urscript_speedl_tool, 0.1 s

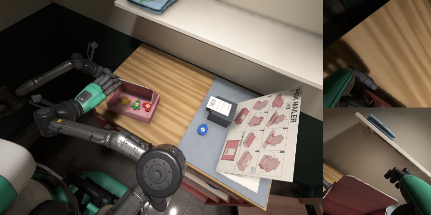R -187 532 349, 27 87 42, 49 -50 71, 96, tips 15 -36 107, 21 129 107, 4 130 108, -12 126 107, -32 122 86. L -177 696 562, 90 35 -26, 15 -81 -56, 49, tips 15 -3 124, 15 -91 126, 7 -43 74, -10 -40 66, -21 -39 59. Base. Camera 1640, 5 87 50, 100 -6 0

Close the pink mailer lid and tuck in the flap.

speedl(in_tool([0.043, 0.129, 0.067, 0.66, -0.04, 0.09]), a=5) # right
rq_move(0) # right
set_thumb([0.000, 0.000, 0.000]) # right
set_index([0.000, 0.000, 0.000]) # right
set_middle([0.000, 0.000, 0.000]) # right
set_ring([0.000, 0.000, 0.000]) # right
set_little([0.000, 0.000, 0.000]) # right
speedl(in_tool([0.006, 0.007, 0.016, -0.05, -0.12, -0.21]), a=5) # left
rq_move(124) # left
set_thumb([0.000, 0.000, 0.000]) # left
set_index([0.000, 0.000, 0.000]) # left
set_middle([0.000, 0.000, 0.000]) # left
set_ring([0.000, 0.000, 0.000]) # left
set_little([0.000, 0.000, 0.000]) # left
set_base([0.000, 0.000, 0.00])
